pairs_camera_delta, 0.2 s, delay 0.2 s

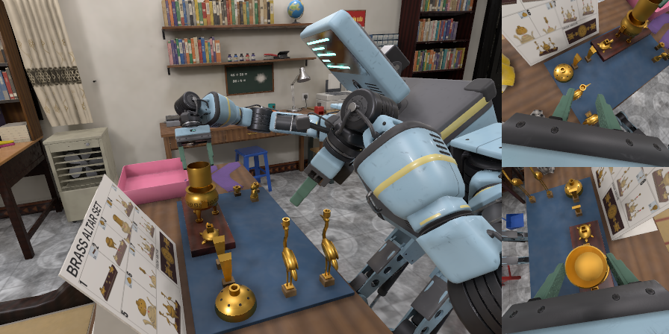R -170 -10 955, 20 96 -19, -96 15 -25, 76. L 104 56 610, -46 71 54, 47 -32 82, 40. Base. Camera 533, -5 -94 -34

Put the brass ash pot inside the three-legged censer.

R: position x=-1 y=+5 z=+3 rotation rx=+0.1 ry=-0.1 rz=+0.4 grip=-10 | L: position x=+0 y=+0 z=+0 | base forward=+0 left=+0 turn_left=+0.0
